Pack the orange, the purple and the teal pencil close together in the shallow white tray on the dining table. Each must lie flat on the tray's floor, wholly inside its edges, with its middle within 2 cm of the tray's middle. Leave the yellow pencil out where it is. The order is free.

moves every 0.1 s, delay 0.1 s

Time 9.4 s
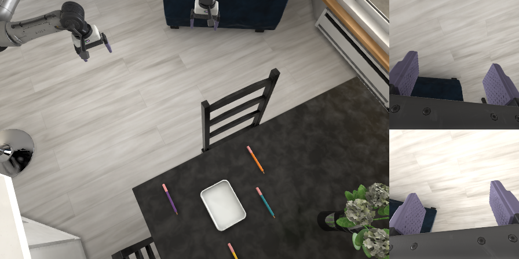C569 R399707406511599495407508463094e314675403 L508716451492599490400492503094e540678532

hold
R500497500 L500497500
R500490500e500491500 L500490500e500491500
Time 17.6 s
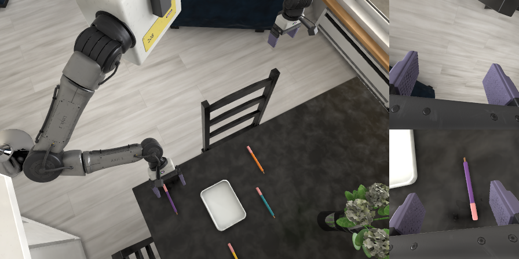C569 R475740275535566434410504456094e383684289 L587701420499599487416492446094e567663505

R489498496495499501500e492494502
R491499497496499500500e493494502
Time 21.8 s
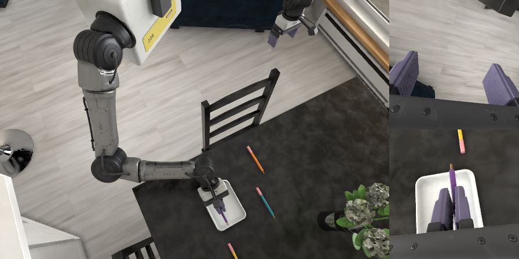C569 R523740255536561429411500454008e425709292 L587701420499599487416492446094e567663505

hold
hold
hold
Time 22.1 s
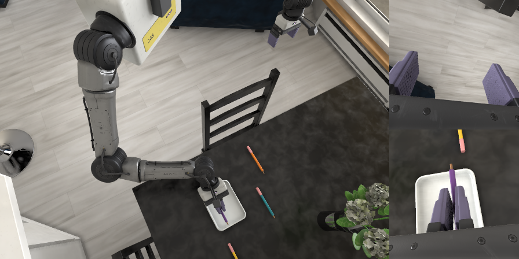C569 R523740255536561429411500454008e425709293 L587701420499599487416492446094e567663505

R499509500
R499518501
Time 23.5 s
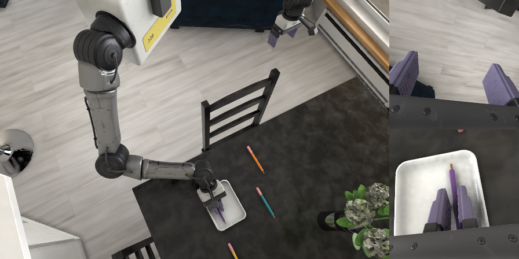C569 R523754256536561429411500454014e426713297 L587701420499599487416492446094e567663505

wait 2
R500489500500500500506
R502478501500500500522
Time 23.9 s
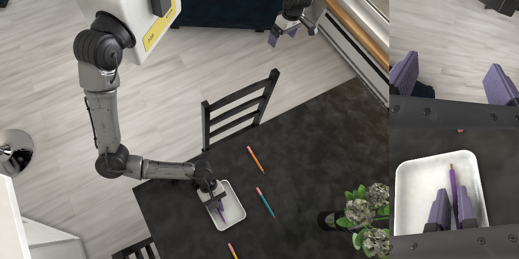C569 R523754256536561429411500454014e426713297 L587701420499599487416492446094e567663505

R510467502
R522466506499500499500
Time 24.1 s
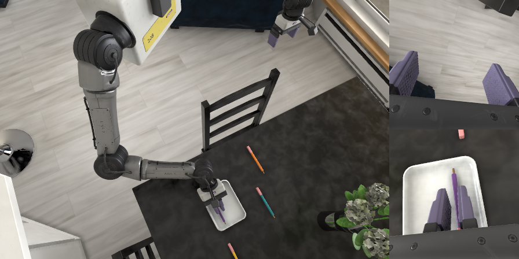C569 R523748256536561429411500454016e425712295 L586701420499599487416492446094e567663505

R536476510
R545490513499500499500
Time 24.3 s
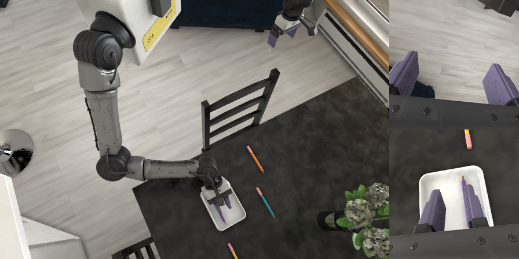C569 R528741257537560429411500454034e428711294 L586701420499599487416492446094e567663505

R549498514498500499500
R548500515e547507518
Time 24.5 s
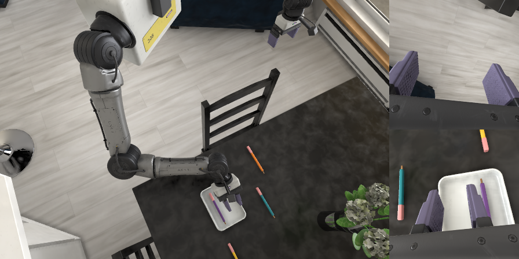C569 R538740260537559428411500454036e437712296 L587701420499599487416492446094e567663505

R548500515498500499500
R548500515
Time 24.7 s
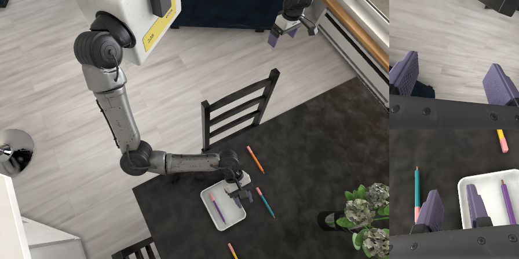C569 R548740263537558428411500454036e447713299 L587701420499599487416492446094e567663505

R544500513498499499500
R537500511
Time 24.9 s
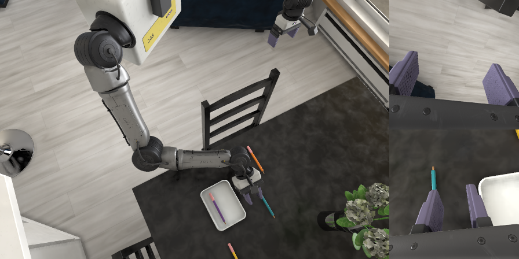C569 R558740266538557427411500454036e456713303 L587701420499599487416492446094e567663505

R527501508
R518500505
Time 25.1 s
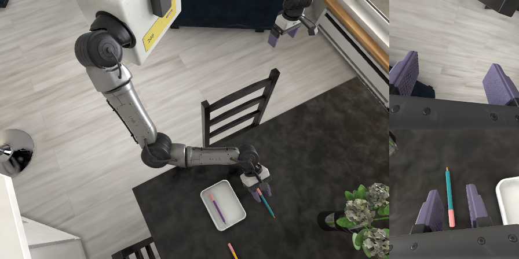C569 R565740268538556427411500454036e464712306 L587701420499599487416492446094e567663505

R509500503
hold
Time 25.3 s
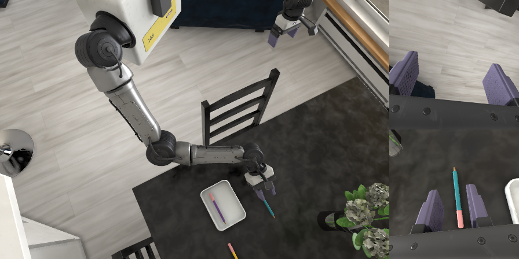C569 R568740269538556427411500454036e469711308 L587701420499599487416492446094e567663505

hold
hold
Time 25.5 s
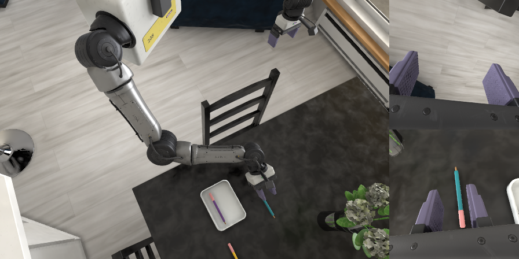C569 R569740269538556427411500454036e469711308 L587701420499599487416492446094e567663505

R502508494500500500494
R505516489
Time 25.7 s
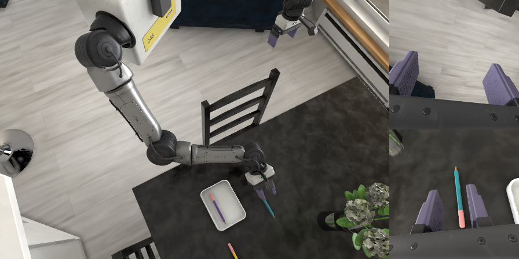C569 R569741269539556427411500454036e469711308 L587701420499599487416492446094e567663505

R506522486
R506522486
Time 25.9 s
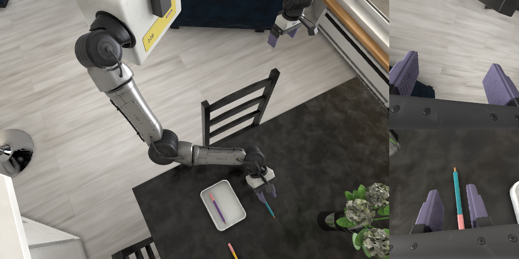C569 R570745266538556427411500454033e471711308 L586701420499599487416492446094e567663505

R504521489500500500490
R503516494
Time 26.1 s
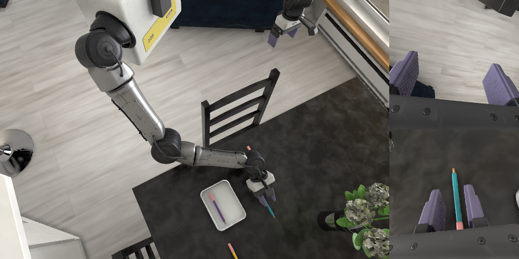C569 R571750263538556427411500454026e473710309 L587701420499599487416492446094e567663505

R502513497
R501511499
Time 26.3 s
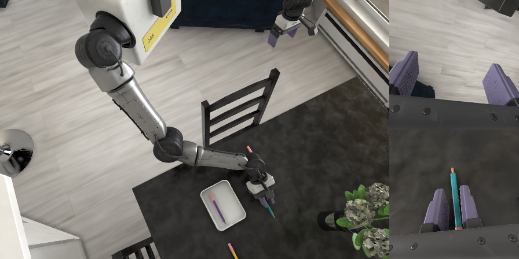C569 R571753262538556426411500454020e475709310 L587701420499599487416492446094e567663505

R500507499
R500503500
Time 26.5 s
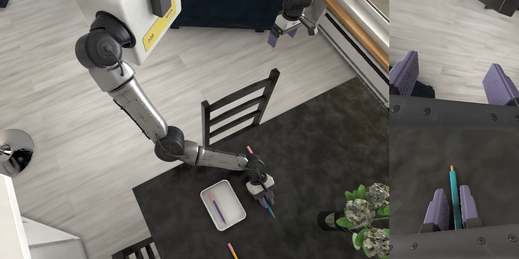C569 R572755262538556427411500454020e476709311 L587701420499599487416492446094e567663505

hold
R500500500500500500480
hold
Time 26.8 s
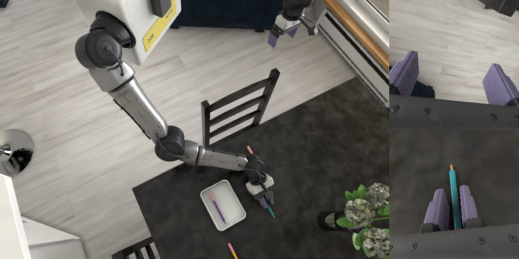C569 R572755262538556427411500454020e476709311 L587701420499599487416492446094e567663505

hold
hold
hold
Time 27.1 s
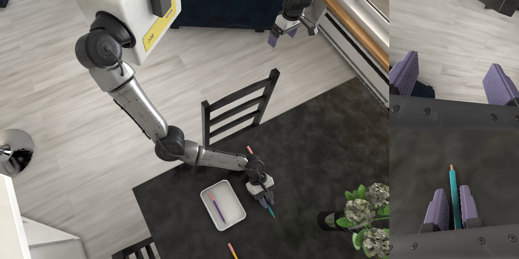C569 R572755262538556427411500454017e476709311 L587701420499599487416492446094e567663505

hold
hold
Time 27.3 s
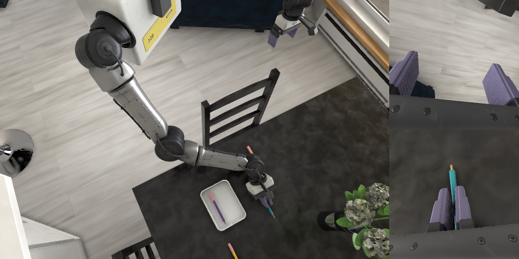C569 R572755262538556427411500454008e476709311 L587701420499599487416492446094e567663505

hold
R500488500
R499476500
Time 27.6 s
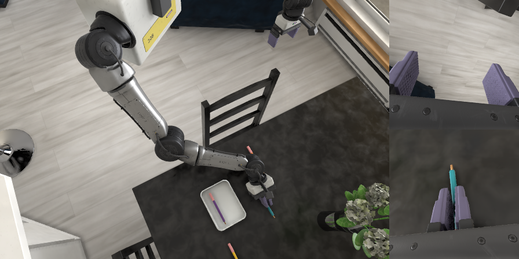C569 R572755262538556427411500454008e476709311 L587701420499599487416492446094e567663505

R492464499
R482461499
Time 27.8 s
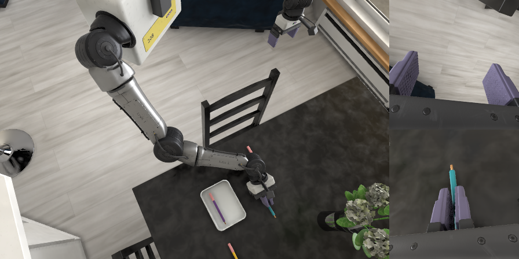C569 R571750262538556427411500454008e475709310 L587701420499599487416492446094e567663505

R467472499
R455488500
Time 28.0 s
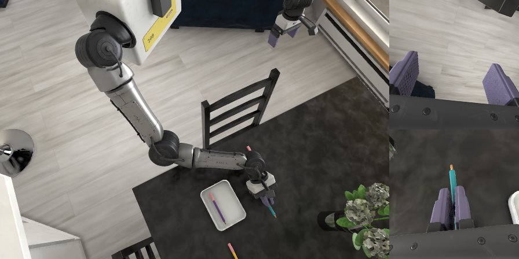C569 R568742262538556427411500454008e470709306 L587701420499599487416492446094e567663505

R447499500
R446501500
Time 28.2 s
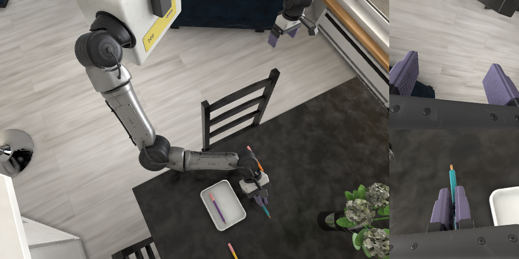C569 R560739262538556427411500454008e460711302 L587701420499599487416492446094e567663505

R451502499e451506492
R457501499
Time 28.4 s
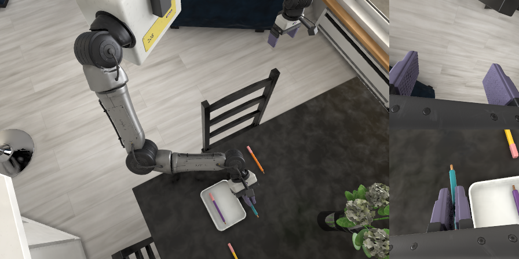C569 R549739262538556427411500454008e449713299 L586701420499599487416492446094e567663505

R468501500
R479501499
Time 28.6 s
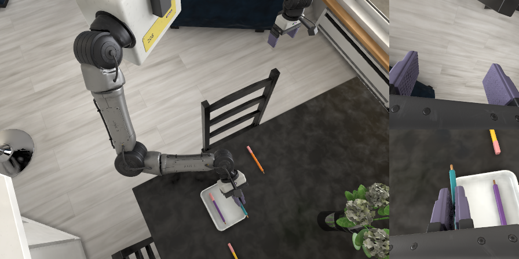C569 R540739262539556427411500453008e440713298 L586701420499599487416492446094e567663505

R490501499
hold
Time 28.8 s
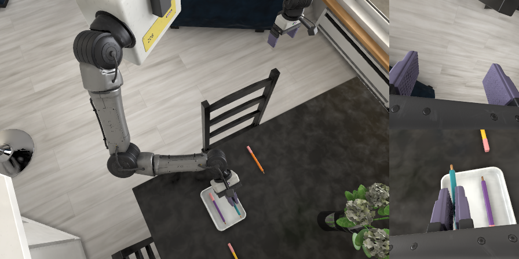C569 R535739262538556427411500454008e435713297 L586701420499599487416492446094e567663505

hold
hold
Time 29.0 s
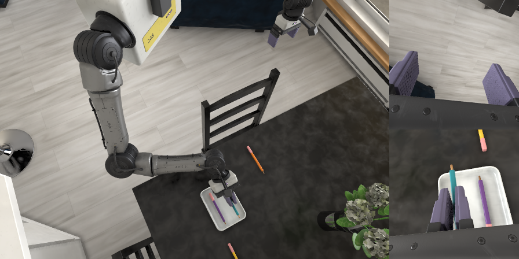C569 R534740262538556427411500454008e434713297 L587701420499599487416492446094e567663505

R500509500
R500518500
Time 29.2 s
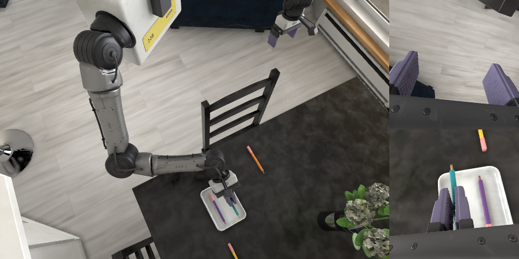C569 R534740262538556427411500454008e434713297 L587701420499599487416492446094e567663505

R500525501
R500525501
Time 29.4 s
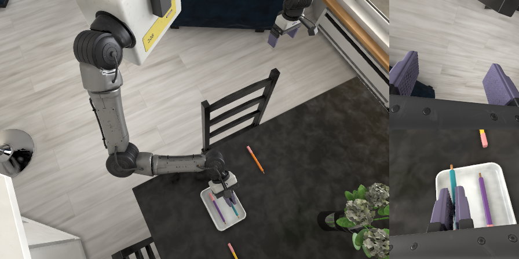C569 R534744262538556427411500454008e434714298 L587701420499599487416492446094e567663505

R500521500
R500515500
